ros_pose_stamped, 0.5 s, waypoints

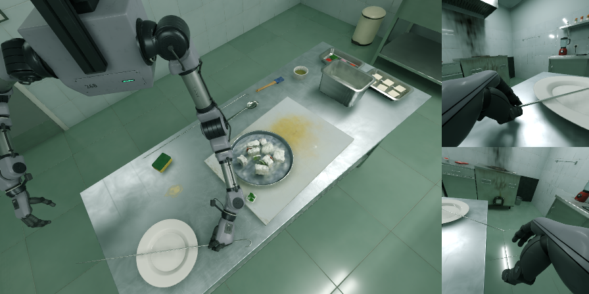R 319 -451 175, 0 37 -93, 100 0 0, 59, tips 15 10 124, 24 84 126, 5 84 125, -14 84 122, -36 84 110. L 487 215 25, 30 -59 -75, -94 -4 -34, 0, tips 15 -39 124, 21 -51 126, 5 -47 124, -12 -43 56, -28 -41 51. Base. Camera 682 354 1061, -55 -5 -83, 8 99 -11
right_pose: {position: {x: 0.3191, y: -0.4506, z: 0.1753}, orientation: {x: -0.695, y: -0.693, z: -0.136, w: 0.134}}
right_gripper: {position: 0.0592}
right_thumb: {thumb_x: 0.0147, thumb_y: 0.0097, thumb_z: 0.1244}
right_index: {index_x: 0.0239, index_y: 0.0842, index_z: 0.1257}
right_middle: {middle_x: 0.0050, middle_y: 0.0836, middle_z: 0.1254}
right_ring: {ring_x: -0.0141, ring_y: 0.0842, ring_z: 0.1219}
right_little: {little_x: -0.0358, little_y: 0.0841, little_z: 0.1096}
left_pose: {position: {x: 0.4868, y: 0.2151, z: 0.0250}, orientation: {x: 0.635, y: -0.687, z: 0.339, w: 0.097}}
left_gripper: {position: 0.0000}
left_thumb: {thumb_x: 0.0152, thumb_y: -0.0394, thumb_z: 0.1243}
left_index: {index_x: 0.0208, index_y: -0.0514, index_z: 0.1259}
left_middle: {middle_x: 0.0050, middle_y: -0.0475, middle_z: 0.1240}
left_ring: {ring_x: -0.0118, ring_y: -0.0428, ring_z: 0.0561}
left_little: {little_x: -0.0279, little_y: -0.0408, little_z: 0.0513}
base: {forward: 0.0000, left: 0.0000, turn_left: 0.000}

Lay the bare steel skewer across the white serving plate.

right_pose: {position: {x: 0.3191, y: -0.4502, z: 0.1749}, orientation: {x: -0.695, y: -0.693, z: -0.136, w: 0.134}}
right_gripper: {position: 0.0591}
right_thumb: {thumb_x: 0.0148, thumb_y: 0.0094, thumb_z: 0.1244}
right_index: {index_x: 0.0241, index_y: 0.0844, index_z: 0.1257}
right_middle: {middle_x: 0.0050, middle_y: 0.0838, middle_z: 0.1254}
right_ring: {ring_x: -0.0139, ring_y: 0.0844, ring_z: 0.1219}
right_little: {little_x: -0.0356, little_y: 0.0841, little_z: 0.1097}
left_pose: {position: {x: 0.4862, y: 0.2150, z: 0.0289}, orientation: {x: 0.650, y: -0.689, z: 0.314, w: 0.070}}
left_gripper: {position: 0.0033}
left_thumb: {thumb_x: 0.0148, thumb_y: -0.0329, thumb_z: 0.1246}
left_index: {index_x: 0.0216, index_y: -0.0595, index_z: 0.1273}
left_middle: {middle_x: 0.0050, middle_y: -0.0544, middle_z: 0.1249}
left_ring: {ring_x: -0.0117, ring_y: -0.0428, ring_z: 0.0561}
left_little: {little_x: -0.0275, little_y: -0.0402, little_z: 0.0507}
base: {forward: 0.0001, left: -0.0005, turn_left: 0.000}
